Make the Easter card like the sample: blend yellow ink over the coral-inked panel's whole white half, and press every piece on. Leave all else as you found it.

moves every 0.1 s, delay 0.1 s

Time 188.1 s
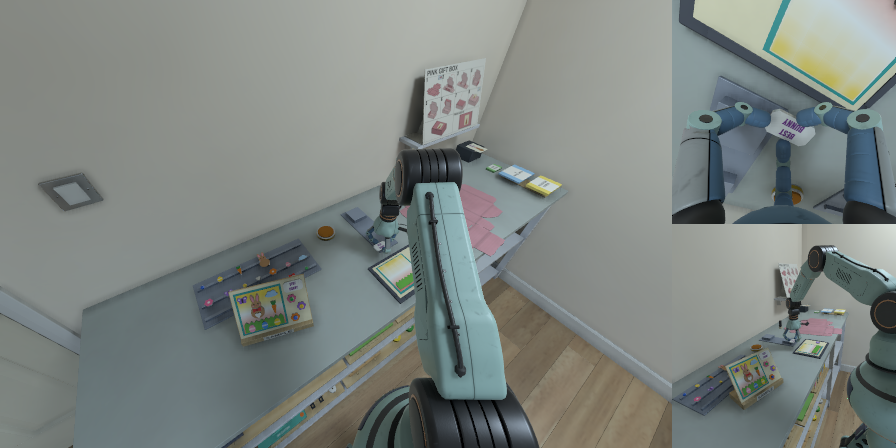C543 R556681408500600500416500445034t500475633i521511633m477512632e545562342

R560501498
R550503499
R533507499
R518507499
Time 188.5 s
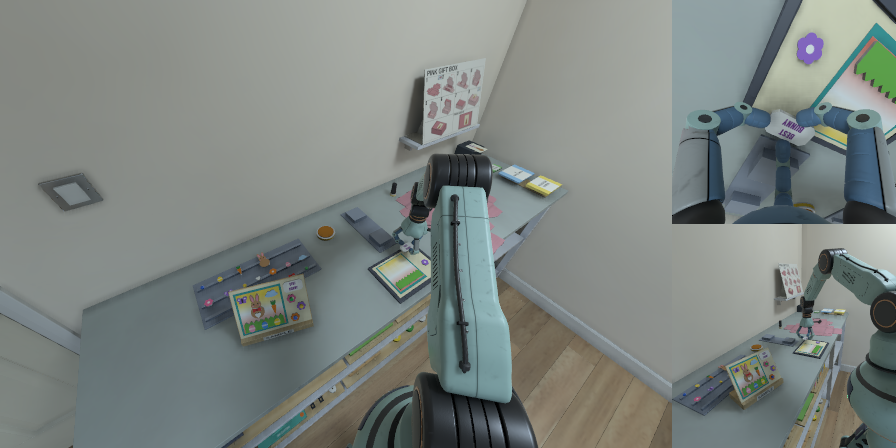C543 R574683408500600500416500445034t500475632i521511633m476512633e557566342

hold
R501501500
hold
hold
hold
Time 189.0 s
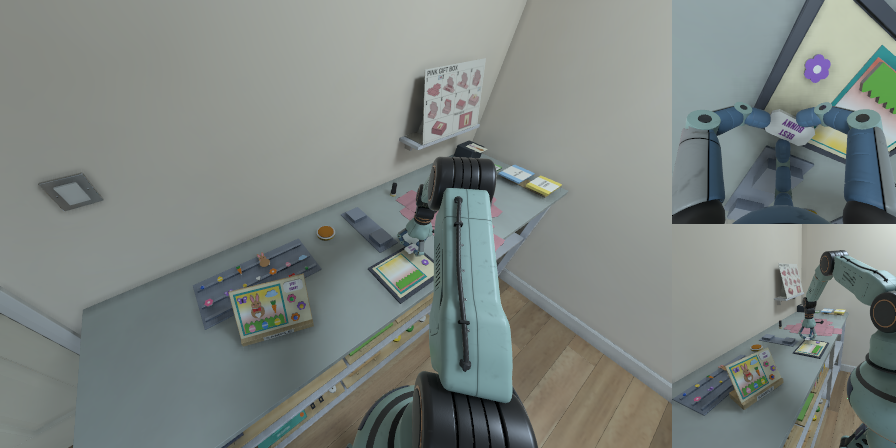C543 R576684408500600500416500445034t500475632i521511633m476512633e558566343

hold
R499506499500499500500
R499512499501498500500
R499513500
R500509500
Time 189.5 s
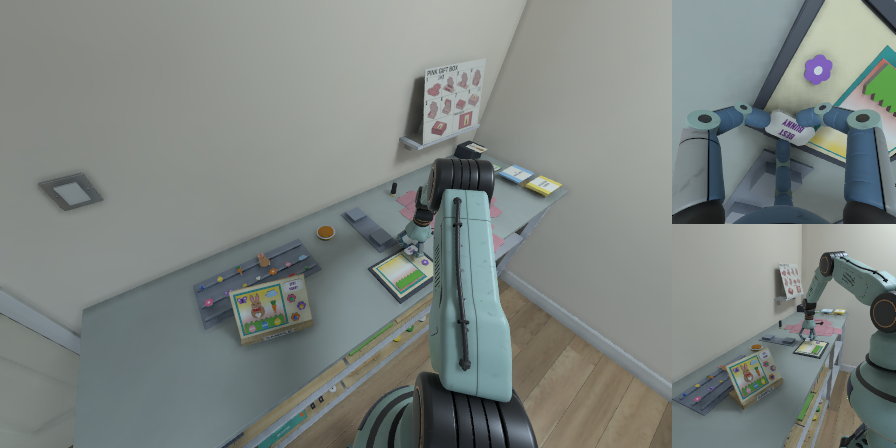C543 R576687407500600500417500444034t500475632i521511633m476512633e558568343

R500505500
hold
hold
hold
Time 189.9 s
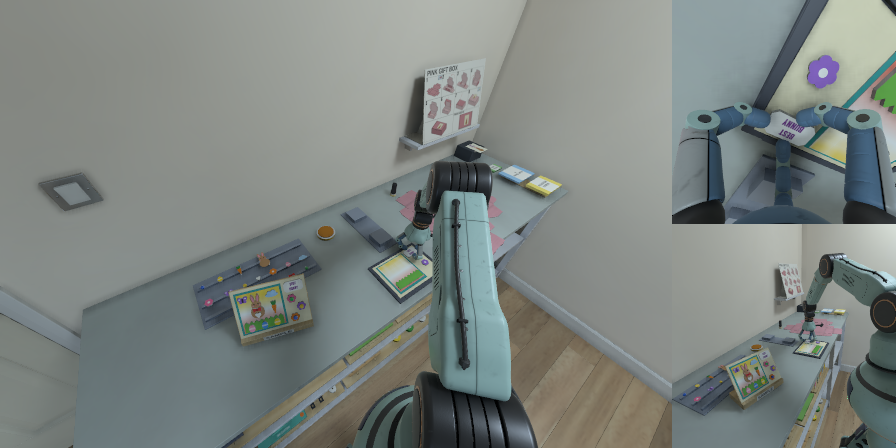C543 R576689407500600501417501444034t500475632i521511633m477512632e558569344

Rt500501500i495499498m504499499
hold
Ri494498497m505498498
Rt500502499
Rt500501500i495499498m504499499
Ri498500500m501500500
Rt500499500i501501500m499501500
Rt500496500i503502500m497502500
Rt500495500i504502500m496502500
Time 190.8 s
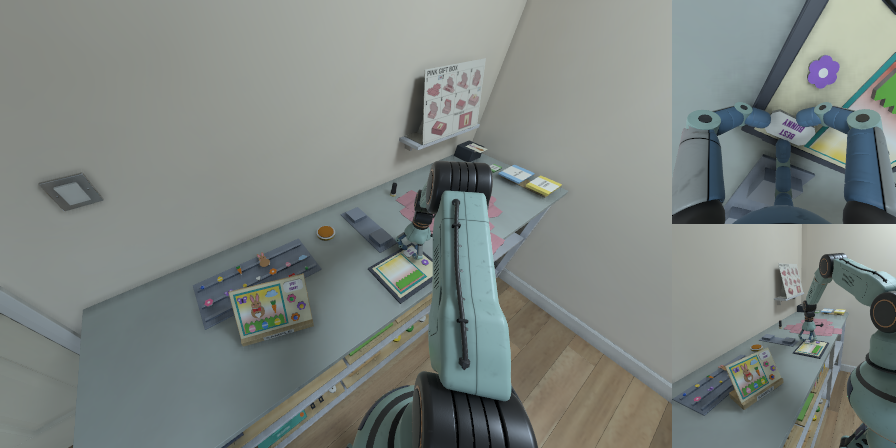C543 R576689407500600501417501444035t500475632i522511633m477512632e558569344

Rt500497500
hold
hold
R500500500m497502501
R500497500
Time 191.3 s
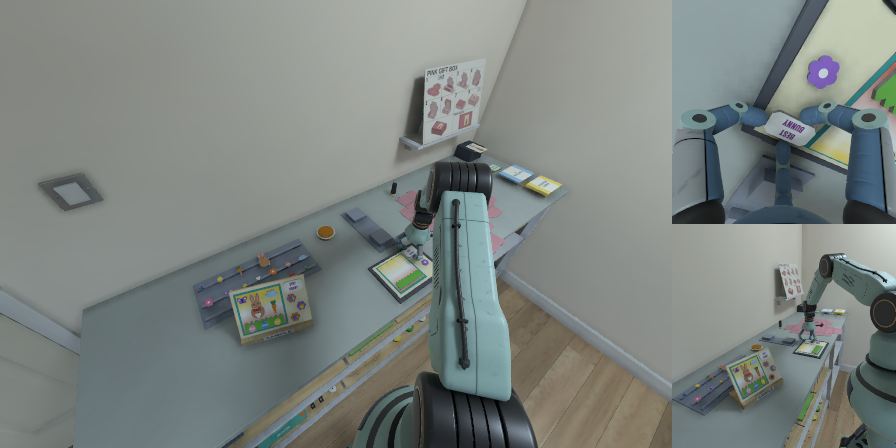C543 R576689407500600501417501444042t500471632i525513633m474514632e558569344

R500494500
R500495500i501501500m501500501
Rt500499501
R500499500
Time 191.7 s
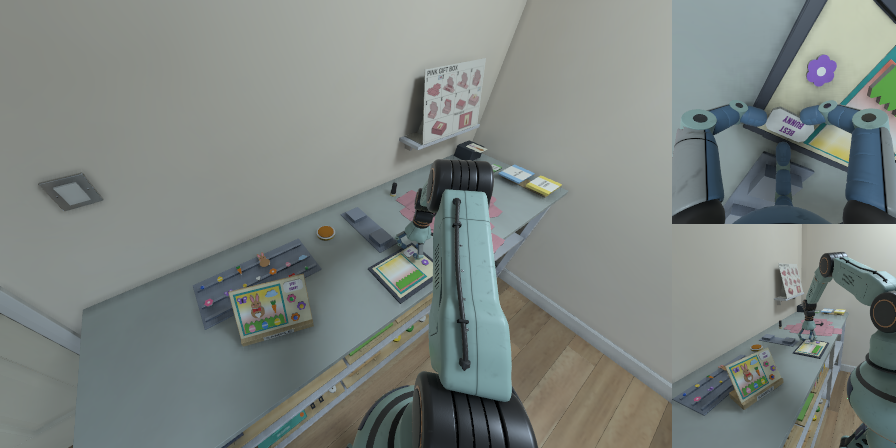C543 R576687407500600501417501444044t500471632i526514633m473515633e558568343

Ri500501500m502500500
hold
hold
Rt500506500i495498499m505497499
Rm505497500
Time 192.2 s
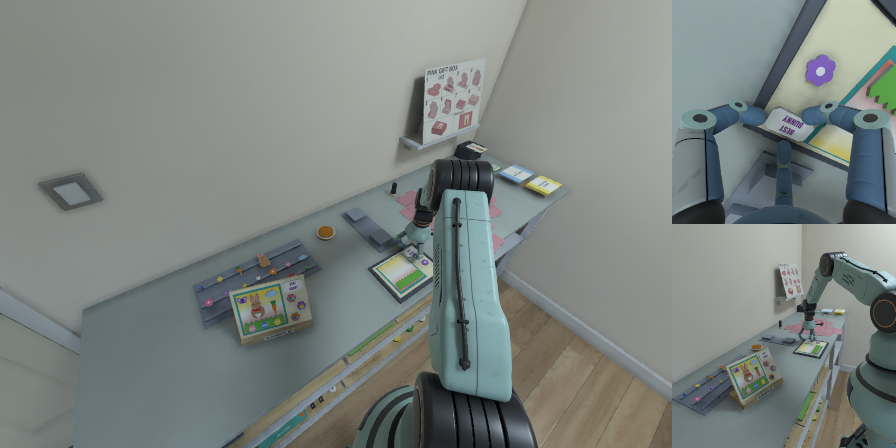C543 R576687407500600501417501444043t500470632i526514633m474515633e558568343

Ri495497500
Rt500503500i496497500m504497500
Rt500503500i496498500m505497500
Ri496498500
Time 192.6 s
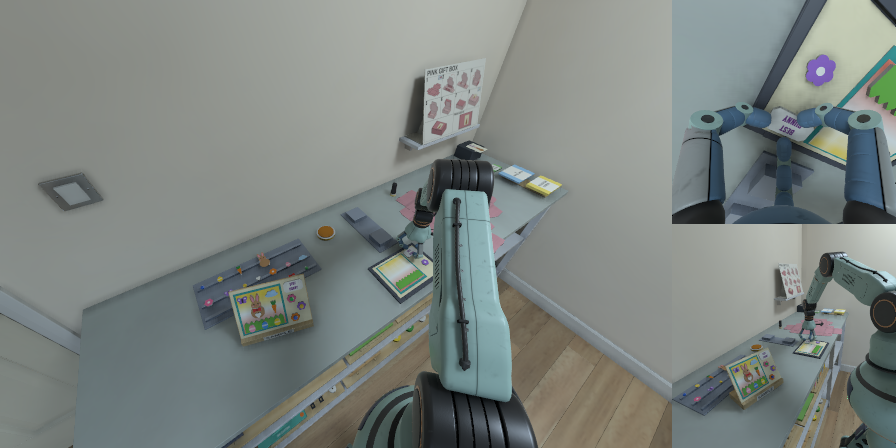C543 R576687407500600501417501444030t500477633i520511633m480511633e558568343

Rt500503500i496498500m505498500
Rt500503500i496498500m505498500
Rt500504500i496497500m505497500
Rt500504500i496497500m505497500
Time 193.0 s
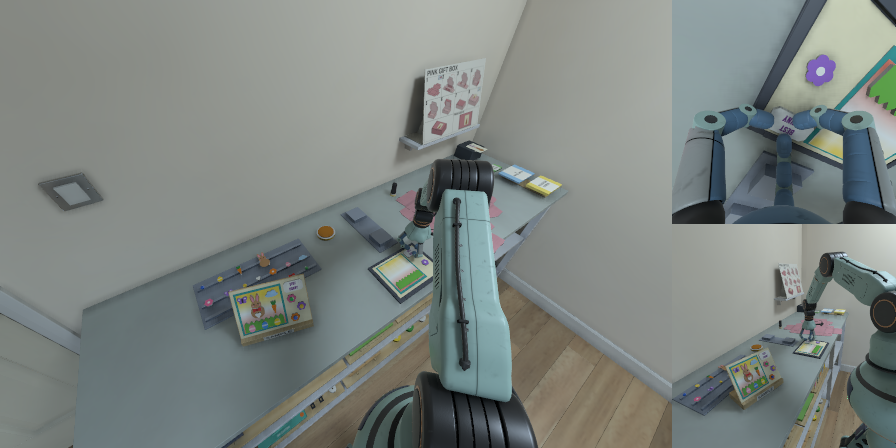C543 R576687407500600501417501444021t500480633i515509633m485509633e558568343

Rt500504500i496497500m505497500
Rt500504500i495498500m505497500
Rt500504500i495498500m505497500
Rt500505500i495498500m505497500
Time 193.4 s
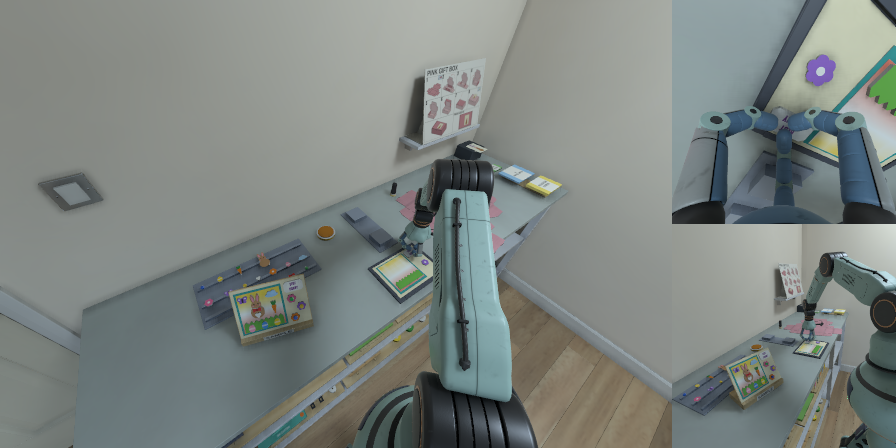C543 R576687407500600501417501444009t500485633i511506633m491505633e558568343

Rt500505500i495497500m505497500
Rt500505500i495497500
Rt500505500
Rt500505500
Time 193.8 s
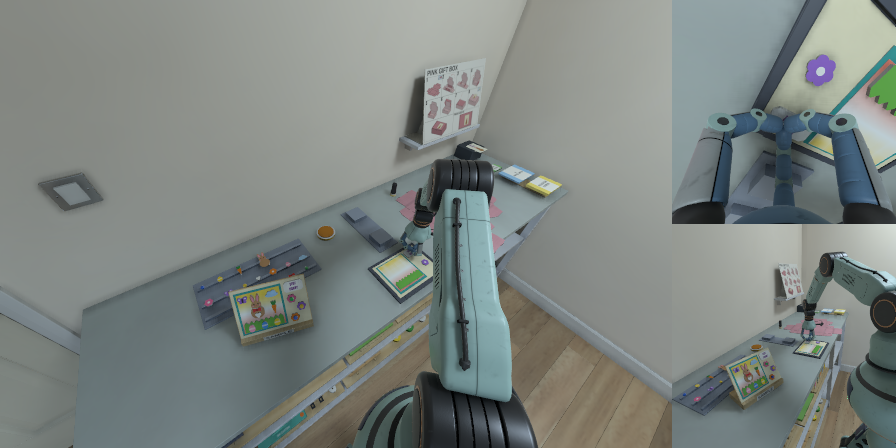C543 R576687407500600501417501444000t500490633i507504634m494503634e558568343

R498501499t500502499i496498497m504498497
R494501497t500503497i494497495m506497495
R493502497
R496504499i494497496
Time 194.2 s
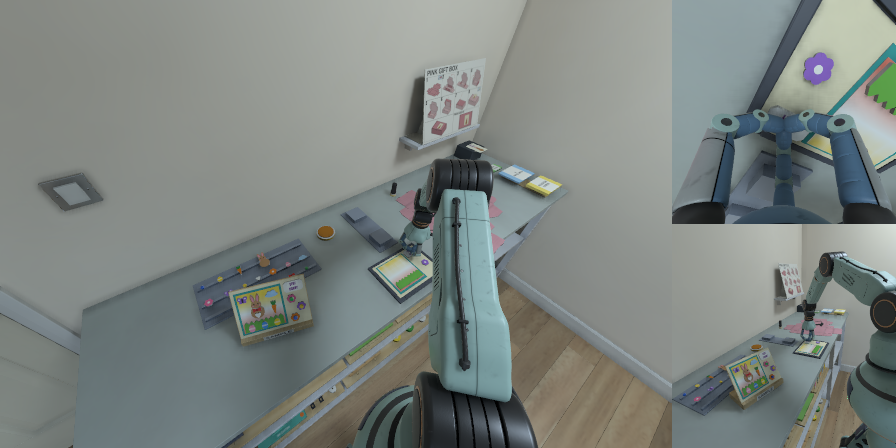C543 R574687407500600501417501444000t500492633i506504634m494503634e557567343

R499506500
R500507500i495497497m505498497
R500508499m504498497
hold
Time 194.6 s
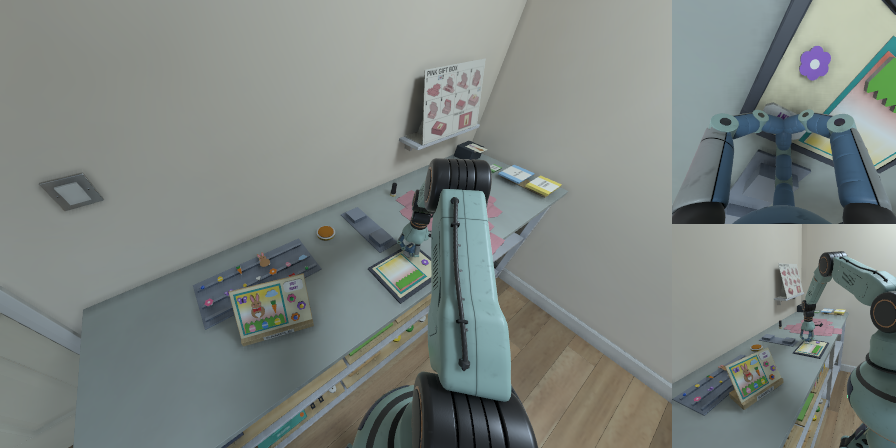C543 R574688407500600501417501444000t500492632i506503632m494503632e557567344

hold
R500501500t500502499i496497498m504498498
R500496500
R500495500t500502499
hold
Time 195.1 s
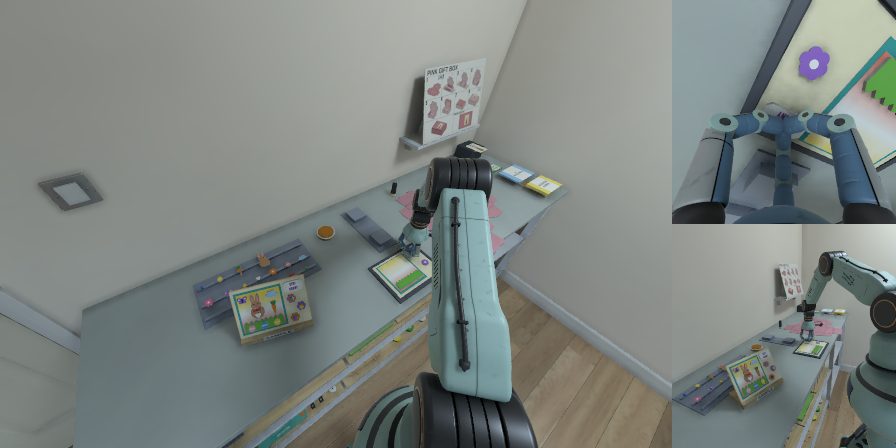C543 R574686406500600501417501444000t500492632i506503633m494503633e557566343

hold
Rm504498497
Rt500502499i497498498m503498497
R500498500t500498499i502500498m499500498
R499495500t500489500i510505499m490505499
R493488499500502500500t500484502i516508500m484509500
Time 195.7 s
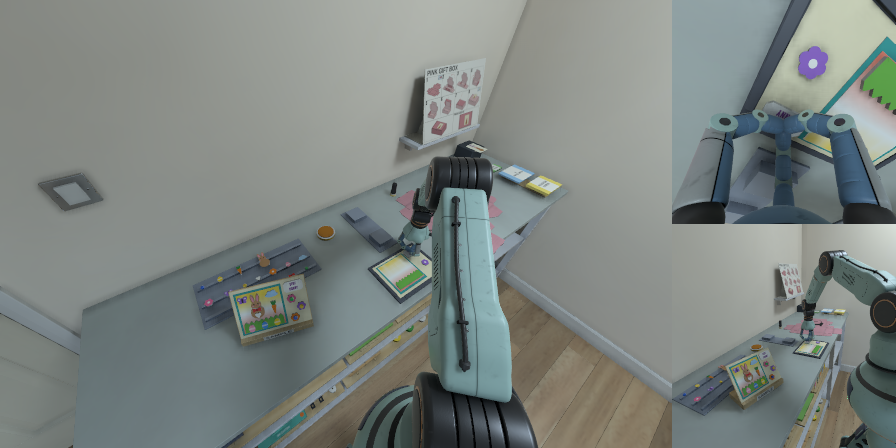C543 R574686406500600501417501444001t500490632i507503632m493503633e557566343

R482483497499504500500t500487501i514508501
R463487495500508500500t500493500
R447495493500513500500i503503500m497502500
R439499492500515500500
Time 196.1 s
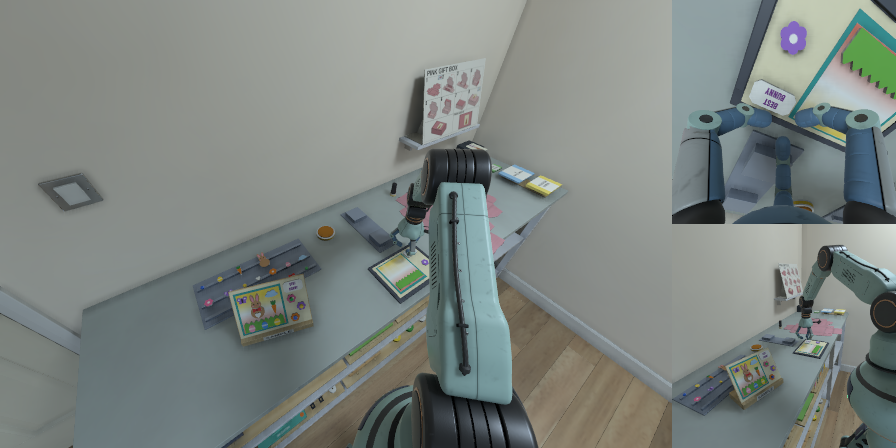C543 R562680405500600501412501452033t500476633i522511633m478511633e548559341

R438500492499515500500
R438500491499515501500
R438500491500515501500t500501500i499500500m501501500
R438500491500515500500
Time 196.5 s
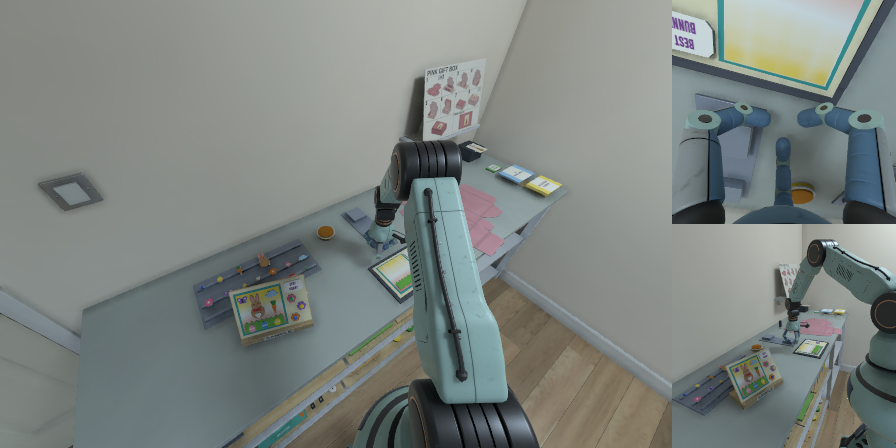C543 R534680401500600500404500473034t500475633i522512633m478511633e533556339

R437500492500516500500
R437500492500516501500
R439501492500515501500
R439501492500515501500
